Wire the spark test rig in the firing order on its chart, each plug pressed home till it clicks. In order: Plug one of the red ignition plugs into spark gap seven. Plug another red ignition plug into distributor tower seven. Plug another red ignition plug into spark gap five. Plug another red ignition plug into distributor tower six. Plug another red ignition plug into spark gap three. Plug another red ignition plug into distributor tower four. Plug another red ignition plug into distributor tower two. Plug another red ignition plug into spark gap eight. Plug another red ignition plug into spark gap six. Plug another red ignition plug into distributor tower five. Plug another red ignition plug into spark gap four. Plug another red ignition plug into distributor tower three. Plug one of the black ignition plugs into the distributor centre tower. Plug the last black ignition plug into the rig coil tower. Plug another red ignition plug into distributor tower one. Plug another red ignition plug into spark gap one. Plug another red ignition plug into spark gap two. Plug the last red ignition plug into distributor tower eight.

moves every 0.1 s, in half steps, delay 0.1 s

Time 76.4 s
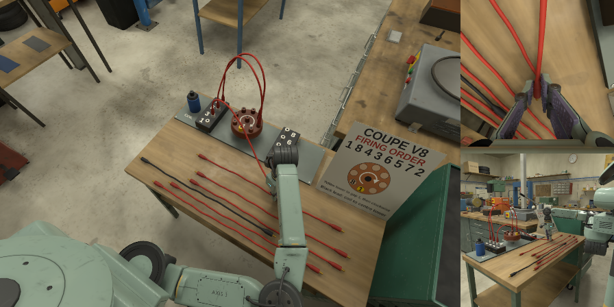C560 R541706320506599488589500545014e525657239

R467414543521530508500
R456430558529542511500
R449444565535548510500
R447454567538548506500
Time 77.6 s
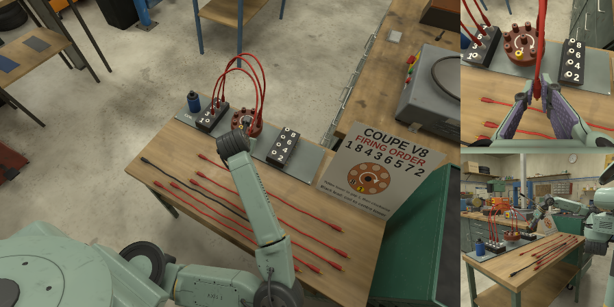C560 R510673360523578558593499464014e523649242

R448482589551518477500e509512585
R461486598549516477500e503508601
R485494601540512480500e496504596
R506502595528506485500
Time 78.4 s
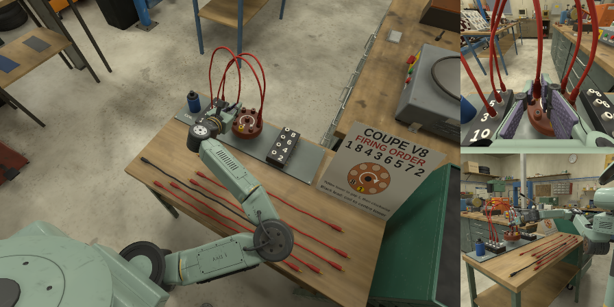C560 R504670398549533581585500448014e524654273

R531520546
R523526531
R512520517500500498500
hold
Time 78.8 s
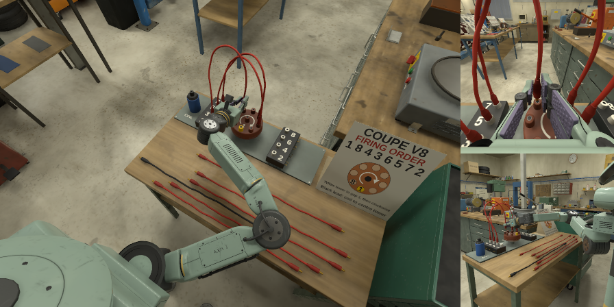C560 R510674408550529582585500448014e524658279

R502502500
hold
hold
hold
hold
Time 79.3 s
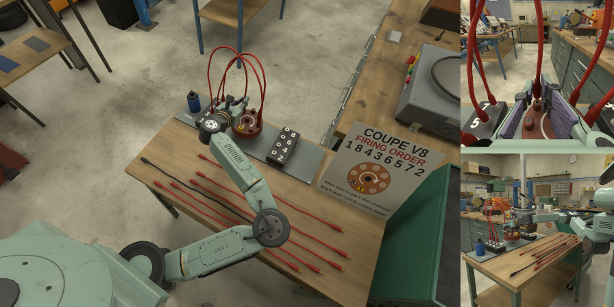C560 R511675409550529582585500448014e525659280

R502506498504500498500
R502512498506500497500
R502514500
R500512500
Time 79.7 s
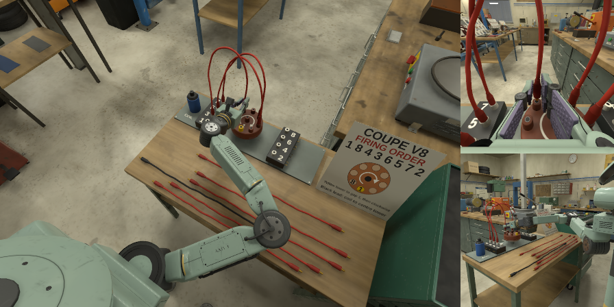C560 R511676409550526583585500448014e525661279

R498514500
R500520500
R502524500
R502524500e500506502
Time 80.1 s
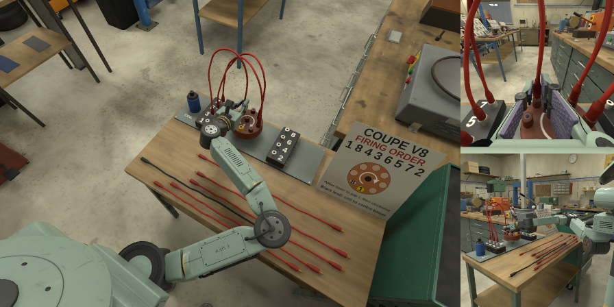C560 R511679409550525583585500448014e526663280

R502526502e500504502
R502528502
R502520502
R502508502
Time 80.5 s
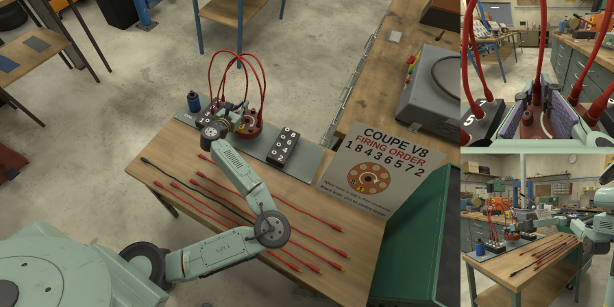C560 R511680408551523583585500448014e526664280

R502502502
R502498502
hold
R502498500
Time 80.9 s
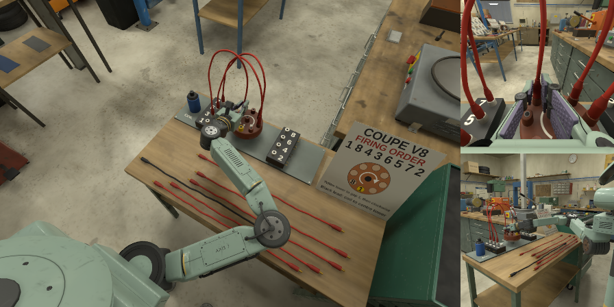C560 R511680409550526582585500448014e526663280

hold
hold
R502498500500500500510
R502498500500500500507
hold
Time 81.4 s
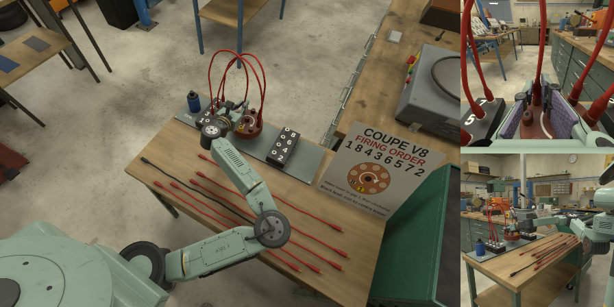C560 R511680409550526583586500448016e526663280

hold
R493498491
R483494474
R473490453498500502500e503482474
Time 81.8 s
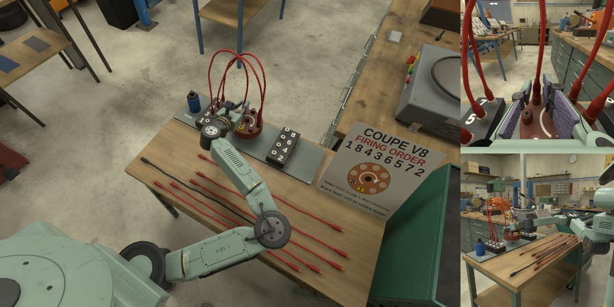C560 R510679407550526583586500448021e526663279

R463488434491500505500e500468466
R453486416483502508500e498458460
R442484403477502512500e494454459
R440484403470506519506
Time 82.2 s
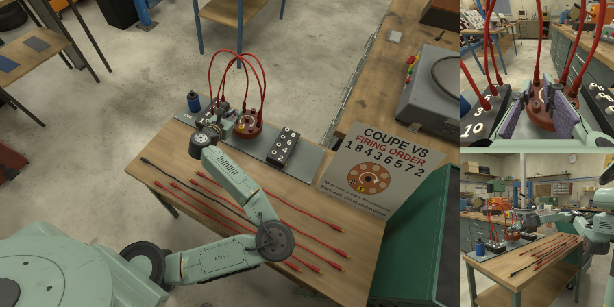C560 R501677392549534580585500448021e526657272

R443488415461514526500e489474513
R450494440457522530500e480480552
R460500461454528531500e471468567
R466500476456530532500e464466571
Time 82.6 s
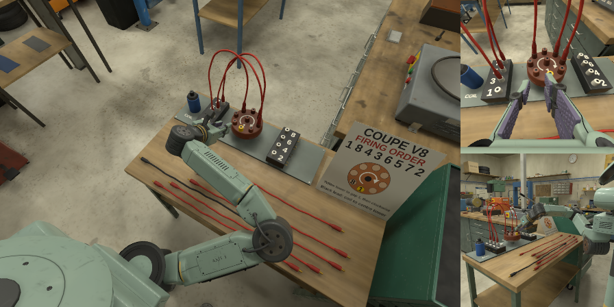C560 R490675377548563561579501438027e523651273

R471500487460532534500
R475504493464534536500e466474557
R477508493468536537500e471480547
R479508492472540537500
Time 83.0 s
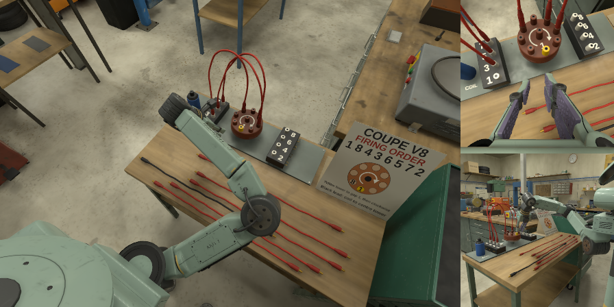C560 R484675374538587530561500421027e517645286

R479512492478542538500
R479516490482544536500
R481520490486548533500
R479520490491550529500
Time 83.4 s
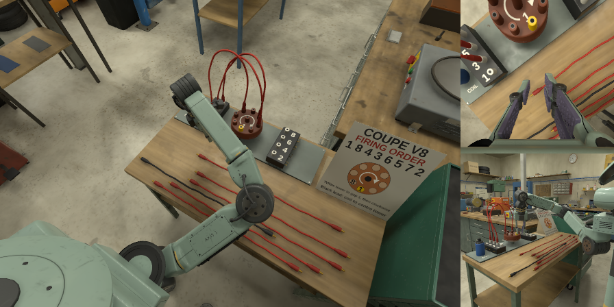C560 R479678372518598507533501406027e514645294

R479522488493552527500
R481524488497554526500
R481526488499554524500
R479530486502556522500
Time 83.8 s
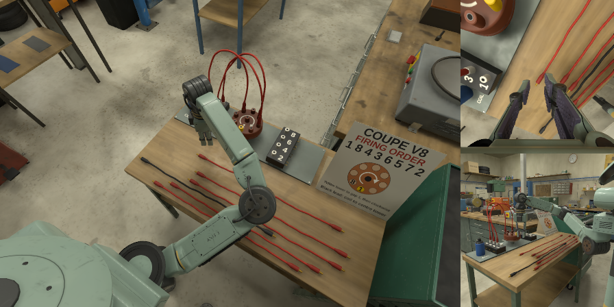C560 R475683370499600500494500400027e515649294

R479534486504558521500
R481540486506554519500e528530461
R483552488508548517500
R487558491507536513500
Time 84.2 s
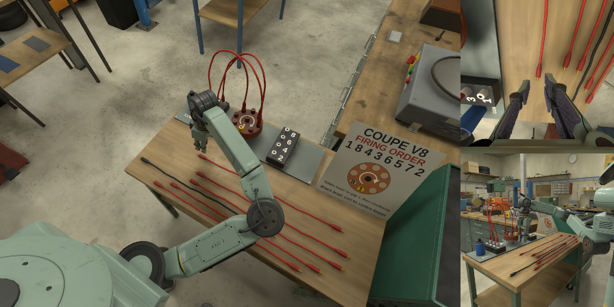C560 R470691367486599507455500411027e520653287

R494550495
R500534500
R500522500500500500500
R500510500
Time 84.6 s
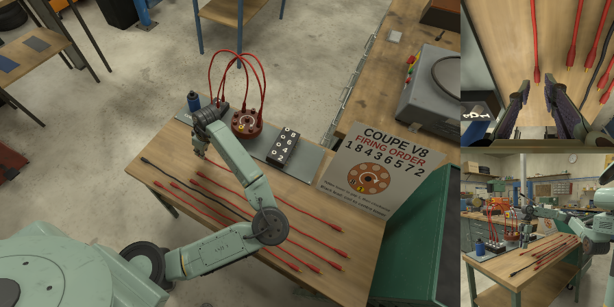C560 R469700366483598511445500417027e524659282

hold
hold
hold
R502518500500498502500
R504536500500496502500
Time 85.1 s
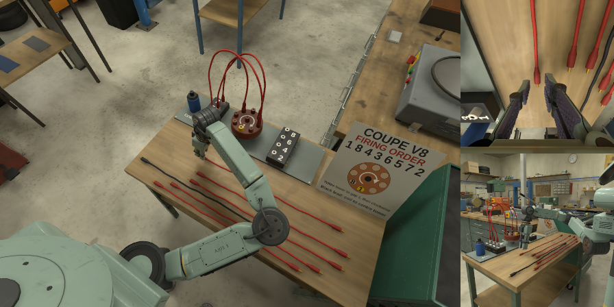C560 R469701366483598512445500417027e524659282

R504544498500494500500
R502540498
R502528500500498500500
R502516500500498500473
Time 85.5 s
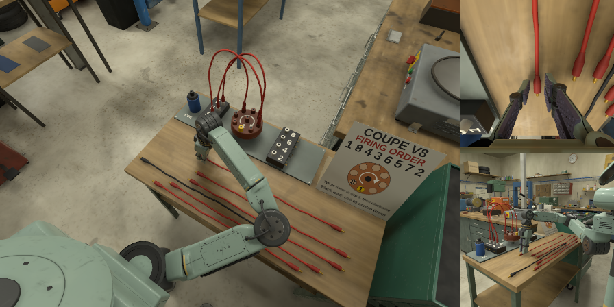C560 R470709366482598511447500415027e525664282

hold
hold
R500502500
hold
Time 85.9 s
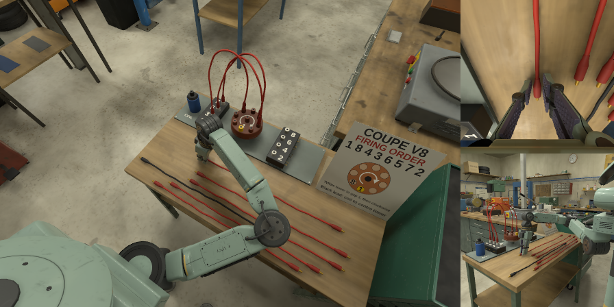C560 R470711366482598511448500415017e525665282

hold
hold
hold
hold
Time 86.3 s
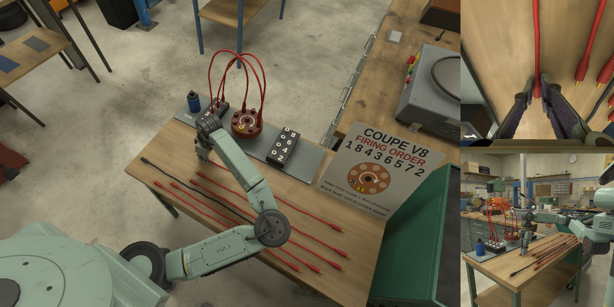C560 R470711366482598511448500415014e525665282

hold
R500478500
R500454502500498500500e495486506
R502428504497490494500
R503416506492478485500
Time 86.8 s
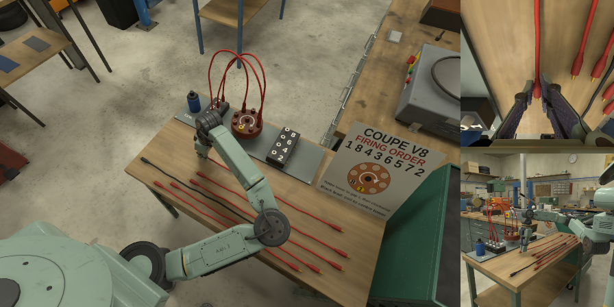C560 R470705366482598510449500414014e525663282

R505424511489464475500
R507442513488456466500
R509458513490452461500
R507468511494450461500
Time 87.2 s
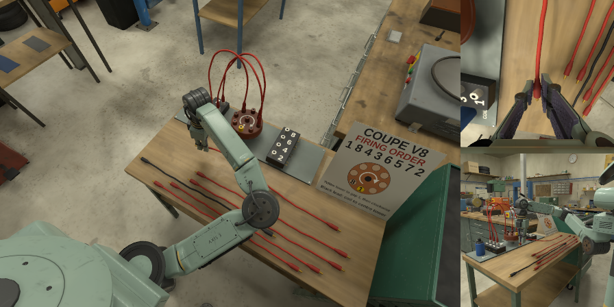C560 R472690368500600500474500403014e518651291

R507472511498450462500
R509474511500452460500
R509476511504452460500e479472506
R511476511508452461500
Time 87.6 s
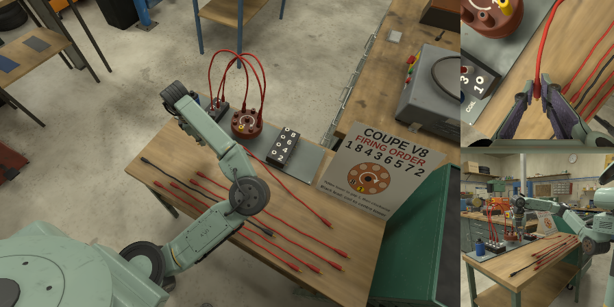C560 R473684370529596503510500401014e510642297

R515474512512454461500
R519472514516456460500
R522472516520458460500e513496475
R526470521525460458500e523512476
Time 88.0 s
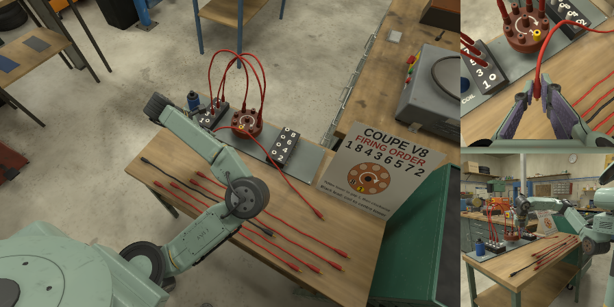C560 R477679373551582524543500410014e508636294

R533468526529466457500e526512469
R541466531533470457500e527522469
R550468540537474456500e537542472
R557472548539480458500e537548478
